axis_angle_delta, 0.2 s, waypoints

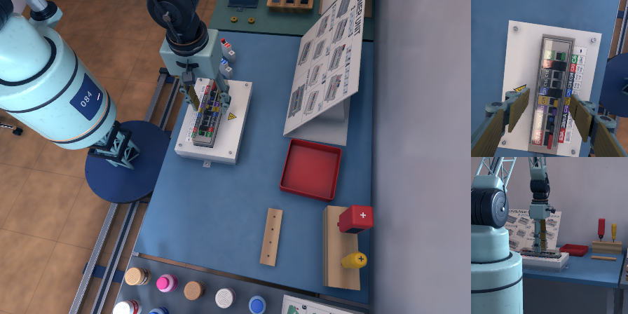R 598 -14 115, 1 -1 -100, -100 0 -1, 76. Camera 838 -454 794, -17 38 -91, 97 20 -10

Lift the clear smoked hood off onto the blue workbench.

position: 0.0 0.0 -2.2; rotation: 0.82 0.58 0.02 0.6
